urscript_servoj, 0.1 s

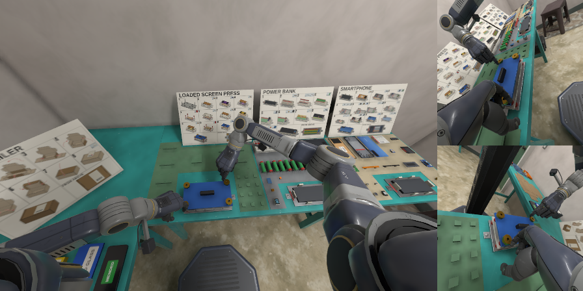R joints 26 67 -86 65 104 -91 -102, 443 -78 77, 0 1 -100, -76 65 1, 26, tips 15 21 124, 13 80 126, 7 44 74, -10 40 66, -21 39 59. L joints 82 72 -129 131 45 -38 8, 288 134 78, 0 -1 -100, -57 82 0, 21, tips 15 -21 125, 16 -72 126, 6 -43 74, -10 -40 66, -21 -39 60. Torso joints 610. Base. Camera 110 -5 666, 65 -6 -76, -8 -100 0
servoj([0.4523, 1.1632, -1.4945, 1.1357, 1.8109, -1.5883, -1.7831]) # right
rq_move(187) # right
set_thumb([0.015, 0.021, 0.124]) # right
set_index([0.013, 0.080, 0.126]) # right
set_middle([0.007, 0.044, 0.074]) # right
set_ring([-0.010, 0.040, 0.066]) # right
set_little([-0.021, 0.039, 0.059]) # right
servoj([1.4390, 1.2583, -2.2545, 2.2892, 0.7807, -0.6715, 0.1392]) # left
rq_move(199) # left
set_thumb([0.015, -0.021, 0.125]) # left
set_index([0.016, -0.072, 0.126]) # left
set_middle([0.006, -0.043, 0.074]) # left
set_ring([-0.010, -0.040, 0.066]) # left
set_little([-0.021, -0.039, 0.060]) # left
set_torso([0.610])
set_base([0.000, 0.000, 0.0000])

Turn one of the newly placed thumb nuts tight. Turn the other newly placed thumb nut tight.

servoj([0.5017, 1.1668, -1.5218, 1.1725, 1.8148, -1.5941, -1.7954]) # right
rq_move(202) # right
set_index([0.015, 0.068, 0.125]) # right
set_little([-0.021, 0.040, 0.059]) # right
servoj([1.4347, 1.2995, -2.2451, 2.2619, 0.8353, -0.6295, 0.1068]) # left
rq_move(206) # left
set_thumb([0.015, -0.022, 0.125]) # left
set_index([0.016, -0.066, 0.125]) # left
set_middle([0.006, -0.044, 0.073]) # left
set_torso([0.611])
set_base([0.000, 0.000, -0.0002])
